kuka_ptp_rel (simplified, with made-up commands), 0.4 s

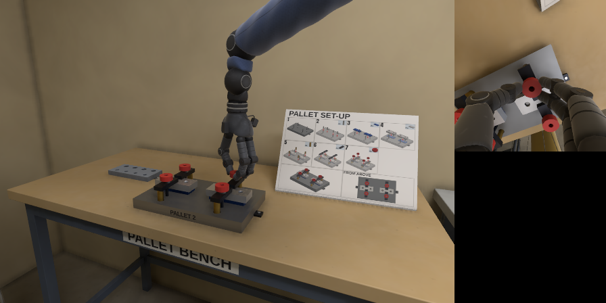R joints 89 70 -108 113 -72 -8 -92, 609 -489 963, 0 1 -100, -72 -69 -1, 27, tips 0 -25 176, 15 25 178, -15 24 178. Torso joints 869. Base. Camera -187 -543 1239, 96 10 -26, 10 -99 1

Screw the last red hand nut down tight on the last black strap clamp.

PTP_REL {A1 -0.80, A2 0.21, A3 1.07, A4 0.08, A5 -0.35, A6 -0.54, A7 41.38}
GRIP(12.4)
